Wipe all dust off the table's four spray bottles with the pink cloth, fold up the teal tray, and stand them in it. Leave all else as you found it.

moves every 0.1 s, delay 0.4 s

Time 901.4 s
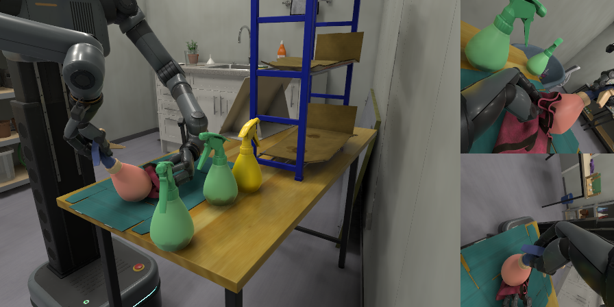C519 R421562431536586536407529524011t515529624i524557625m506556625r487553620e345481401 L447586452423522440437489577000t512469623i523453624m506451625r488457619e440532572

L513503483498512494500
L513503480498513494500
L510502478497512494500
L507501481496510495500
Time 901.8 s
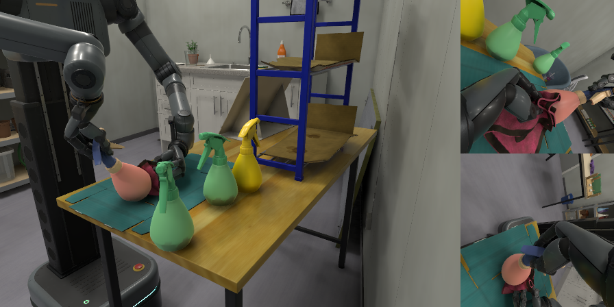C519 R420562431536586536407529524011t515529624i524557625m506556625r487553620e346481401 L443586456429519432430484569000t512469622i523453624m506451625r488457619e437533578

L501498495499503499500
L494495510503493503500
L488496517503488506500
L484497517502488507500
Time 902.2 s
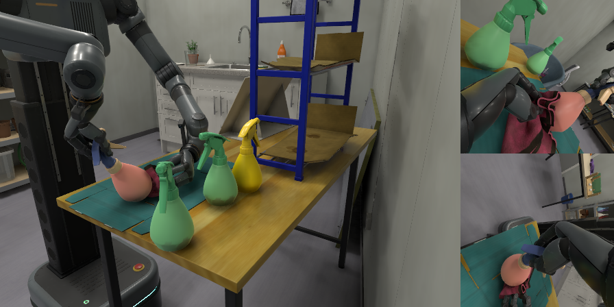C519 R421562431536586536407529524011t516530624i524558626m506556625r487552620e345481401 L448588450421523444441491580001t512469623i523453624m506451625r488458619e439533567

L481500515501488508500
L482502512501489507500
L494501501500498502500
L508500490499507497500
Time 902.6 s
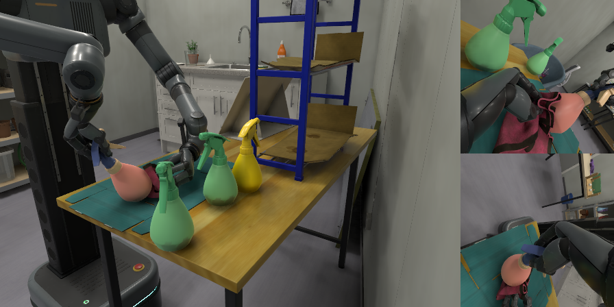C519 R420562431536586536407529524011t516530624i524558626m506556625r487553620e345481401 L446587453424521438435488575000t512469623i523453624m506451625r488458619e437533575

L515500483498511494500
Ri498477490r500497499 L513501479498512493500
L510501478497513494500
L506501481496511495500
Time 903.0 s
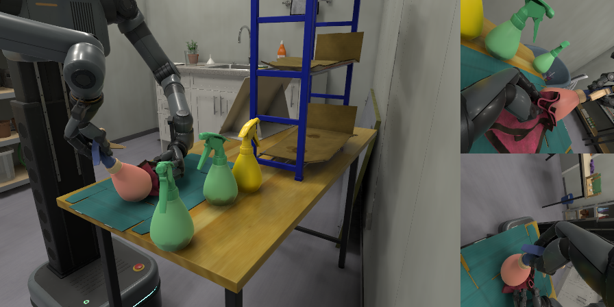C519 R420562431536586536407529524011t516530624i524558626m506556625r487552620e346481401 L443587456429519433430484570000t512469622i523453624m506451625r488457619e435534578

L501499494499503499500
L495497506502495502500
R501504503500500500500 L494498508502494503500
hold
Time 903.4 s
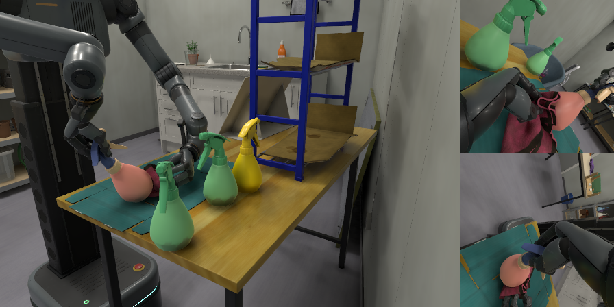C519 R420562431536586536407529524011t517530623i525559626m506556625r487551620e345481401 L448587450421523444441491580000t512469623i523453624m506451625r488458619e439534567

hold
hold
R504496504499500502500 L503497502
R507487508496500504500 L508494506
